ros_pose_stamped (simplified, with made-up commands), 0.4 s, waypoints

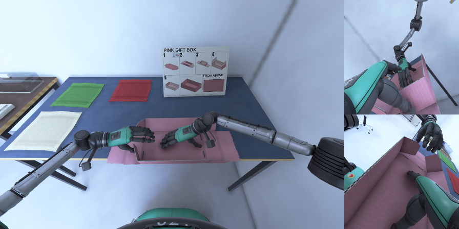R 416 -50 -5, -5 0 -100, 1 100 0, 96, tips 17 -37 105, 26 140 102, 3 151 105, -17 141 102, -31 125 84. L 384 125 72, 11 -66 -74, -13 73 -67, 96, tips 16 14 122, 21 -105 125, 4 -106 126, -13 -107 122, -28 -104 102. Base. Head 0 44. Camera 111 0 575, 67 0 -74, 0 -100 0
right_pose: {position: {x: 0.4156, y: -0.0500, z: -0.0052}, orientation: {x: -0.003, y: -1.000, z: 0.001, w: 0.025}}
right_gripper: {position: 0.0960}
right_thumb: {thumb_x: 0.0170, thumb_y: -0.0375, thumb_z: 0.1047}
right_index: {index_x: 0.0261, index_y: 0.1396, index_z: 0.1015}
right_middle: {middle_x: 0.0025, middle_y: 0.1506, middle_z: 0.1047}
right_ring: {ring_x: -0.0167, ring_y: 0.1409, ring_z: 0.1018}
right_little: {little_x: -0.0311, little_y: 0.1248, little_z: 0.0837}
left_pose: {position: {x: 0.3844, y: 0.1250, z: 0.0724}, orientation: {x: -0.080, y: 0.930, z: -0.358, w: 0.028}}
left_gripper: {position: 0.0960}
left_thumb: {thumb_x: 0.0157, thumb_y: 0.0138, thumb_z: 0.1225}
left_index: {index_x: 0.0212, index_y: -0.1045, index_z: 0.1246}
left_middle: {middle_x: 0.0040, middle_y: -0.1060, middle_z: 0.1256}
left_ring: {ring_x: -0.0126, ring_y: -0.1071, ring_z: 0.1217}
left_little: {little_x: -0.0278, little_y: -0.1039, little_z: 0.1023}
base: {forward: 0.0000, left: 0.0000, turn_left: 0.000}
head: {pan: 0.000, tilt: 0.769}

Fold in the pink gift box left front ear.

right_pose: {position: {x: 0.4140, y: -0.0509, z: -0.0101}, orientation: {x: 0.001, y: -1.000, z: 0.007, w: 0.027}}
right_thumb: {thumb_x: 0.0164, thumb_y: -0.0364, thumb_z: 0.1056}
right_index: {index_x: 0.0263, index_y: 0.1392, index_z: 0.1011}
right_middle: {middle_x: 0.0045, middle_y: 0.1462, middle_z: 0.1092}
right_ring: {ring_x: -0.0167, ring_y: 0.1409, ring_z: 0.1015}
right_little: {little_x: -0.0312, little_y: 0.1251, little_z: 0.0837}
left_pose: {position: {x: 0.3844, y: 0.0865, z: 0.0775}, orientation: {x: -0.082, y: 0.929, z: -0.359, w: 0.029}}
left_thumb: {thumb_x: 0.0137, thumb_y: 0.0110, thumb_z: 0.1235}
left_index: {index_x: 0.0212, index_y: -0.1053, index_z: 0.1244}
left_middle: {middle_x: 0.0038, middle_y: -0.1050, middle_z: 0.1249}
left_ring: {ring_x: -0.0127, ring_y: -0.1067, ring_z: 0.1218}
left_little: {little_x: -0.0283, little_y: -0.1038, little_z: 0.1022}
base: {forward: 0.0000, left: 0.0000, turn_left: -0.001}
head: {pan: 0.003, tilt: 0.767}
